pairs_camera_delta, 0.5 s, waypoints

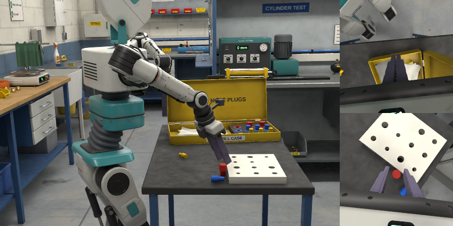R 199 168 1529, 41 83 38, 43 19 -88, 42. L -25 4 2017, 3 98 22, 1 -22 98, 3. Base. Camera 576, -3 -97 -22

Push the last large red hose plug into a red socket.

R: position x=-2 y=+7 z=-2 rotation rx=+0.2 ry=-0.8 rz=+0.1 | L: position x=+0 y=+0 z=+0 rotation rx=+0.3 ry=-0.1 rz=+0.2 grip=+4 | base forward=+0 left=+0 turn_left=+0.0
